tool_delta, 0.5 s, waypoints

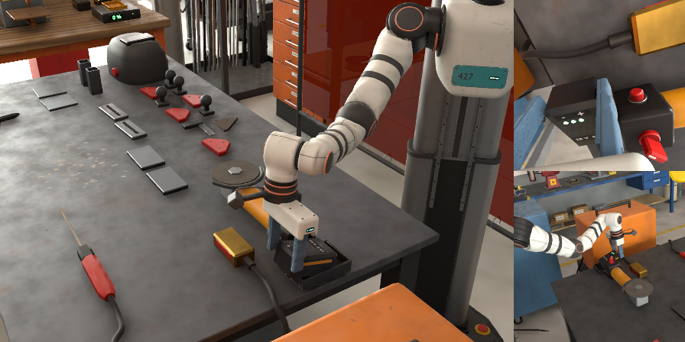R 25 704 933, -8 100 -5, -53 0 85, 72. Camera 776, -1 50 87, 100 2 0

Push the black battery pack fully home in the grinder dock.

R493500501500498500490
